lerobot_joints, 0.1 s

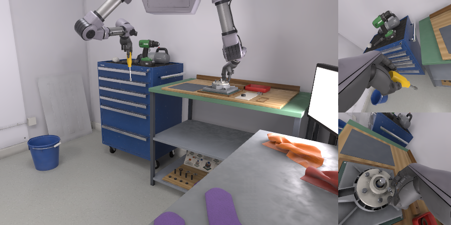R joints -5 17 101 36 -64 -34, 437 -305 938, 0 0 -100, 84 55 0, 30, tips 15 24 124, 22 69 125, 5 69 125, -11 40 66, -27 38 59. L joints -36 40 139 7 -67 44, 321 361 1088, 0 0 -100, -98 -17 0, 20, tips 15 -28 124, 22 -63 125, 5 -62 125, -12 -43 56, -28 -40 50. Torso joints 663. Base. Camera -1446 -301 1243, 94 20 -29, 21 -98 1
{"right_j1.pos": -4.8, "right_j2.pos": 16.8, "right_j3.pos": 100.5, "right_j4.pos": 36.4, "right_j5.pos": -63.7, "right_j6.pos": -33.8, "right_grip.pos": 31, "right_thumb_x.pos": 14.8, "right_thumb_y.pos": 24.3, "right_thumb_z.pos": 124.1, "right_index_x.pos": 22.4, "right_index_y.pos": 68.8, "right_index_z.pos": 125.4, "right_middle_x.pos": 5.0, "right_middle_y.pos": 68.9, "right_middle_z.pos": 125.2, "right_ring_x.pos": -11.3, "right_ring_y.pos": 39.8, "right_ring_z.pos": 65.8, "right_little_x.pos": -27.0, "right_little_y.pos": 37.5, "right_little_z.pos": 59.0, "left_j1.pos": -35.6, "left_j2.pos": 40.4, "left_j3.pos": 139.3, "left_j4.pos": 7.4, "left_j5.pos": -67.1, "left_j6.pos": 43.6, "left_grip.pos": 21, "left_thumb_x.pos": 14.8, "left_thumb_y.pos": -27.6, "left_thumb_z.pos": 124.3, "left_index_x.pos": 21.9, "left_index_y.pos": -63.3, "left_index_z.pos": 125.2, "left_middle_x.pos": 5.0, "left_middle_y.pos": -62.5, "left_middle_z.pos": 125.0, "left_ring_x.pos": -11.8, "left_ring_y.pos": -42.8, "left_ring_z.pos": 55.7, "left_little_x.pos": -27.7, "left_little_y.pos": -40.1, "left_little_z.pos": 50.5, "t1.pos": 663.2, "forward.pos": 0.0, "left.pos": 0.0, "turn_left.pos": 0.0}

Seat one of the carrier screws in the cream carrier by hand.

{"right_j1.pos": -5.0, "right_j2.pos": 17.3, "right_j3.pos": 102.2, "right_j4.pos": 36.4, "right_j5.pos": -64.8, "right_j6.pos": -32.7, "right_grip.pos": 31, "right_thumb_x.pos": 14.7, "right_thumb_y.pos": 24.4, "right_thumb_z.pos": 124.1, "right_index_x.pos": 22.4, "right_index_y.pos": 68.9, "right_index_z.pos": 124.7, "right_middle_x.pos": 5.0, "right_middle_y.pos": 69.1, "right_middle_z.pos": 125.3, "right_ring_x.pos": -11.3, "right_ring_y.pos": 39.8, "right_ring_z.pos": 65.9, "right_little_x.pos": -27.1, "right_little_y.pos": 37.7, "right_little_z.pos": 59.1, "left_j1.pos": -35.5, "left_j2.pos": 40.3, "left_j3.pos": 139.3, "left_j4.pos": 7.4, "left_j5.pos": -67.1, "left_j6.pos": 43.5, "left_grip.pos": 6, "left_thumb_x.pos": 20.4, "left_thumb_y.pos": -65.6, "left_thumb_z.pos": 107.4, "left_index_x.pos": 19.9, "left_index_y.pos": -41.1, "left_index_z.pos": 116.1, "left_middle_x.pos": 5.0, "left_middle_y.pos": -46.3, "left_middle_z.pos": 117.0, "left_ring_x.pos": -11.7, "left_ring_y.pos": -42.8, "left_ring_z.pos": 55.6, "left_little_x.pos": -27.5, "left_little_y.pos": -40.2, "left_little_z.pos": 50.4, "t1.pos": 663.3, "forward.pos": 0.0, "left.pos": 0.1, "turn_left.pos": 0.0}
